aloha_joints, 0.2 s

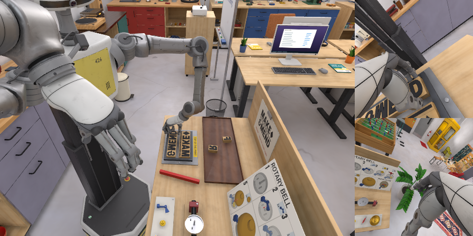R joints 80 75 -32 94 -100 99 -146, 597 -314 1484, 0 0 -100, 100 0 0, 104, tips 9 -10 133, 25 112 135, 7 113 135, -11 113 131. L joints 65 67 -124 101 -57 45 43, 310 320 894, 0 0 -100, 87 49 0, 47, tips 13 -16 134, 26 -80 135, 7 -80 135, -11 -47 60. Torso joints 912. Base. Camera 852 -476 1776, -42 66 -62, 84 54 0
[1.130, 1.161, -2.163, 1.755, -0.987, 0.780, 0.759, 0.46, 0.013, -0.016, 0.134, 0.026, -0.080, 0.135, 0.007, -0.080, 0.135, -0.011, -0.047, 0.060, 1.393, 1.314, -0.562, 1.638, -1.748, 1.732, -2.555, 1.00, 0.009, -0.010, 0.133, 0.025, 0.112, 0.135, 0.007, 0.113, 0.135, -0.011, 0.113, 0.131, 0.912, 0.000, 0.000, 0.000]

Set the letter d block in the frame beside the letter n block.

[1.137, 1.166, -2.166, 1.768, -0.994, 0.778, 0.768, 0.46, 0.013, -0.016, 0.133, 0.026, -0.081, 0.136, 0.007, -0.081, 0.135, -0.011, -0.046, 0.060, 1.393, 1.315, -0.561, 1.639, -1.747, 1.732, -2.555, 1.00, 0.009, -0.010, 0.133, 0.025, 0.112, 0.135, 0.007, 0.113, 0.135, -0.011, 0.113, 0.131, 0.912, 0.000, 0.000, 0.000]
